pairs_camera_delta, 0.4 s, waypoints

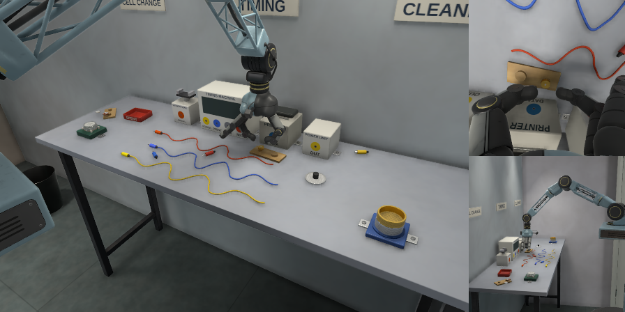R 86 -51 1107, 5 85 53, -89 -20 42, 31, tips 0 -28 158, 30 124 158, 0 26 160, -30 124 157. Camera 578, -5 -85 -52

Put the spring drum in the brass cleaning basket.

position x=+1 y=+17 z=+10 grip=-11 thumb thumb_x=+0 thumb_y=+4 thumb_z=+0 index index_x=+0 index_y=+1 index_z=-1 middle middle_x=+0 middle_y=-8 middle_z=+0 ring ring_x=+0 ring_y=+0 ring_z=+0
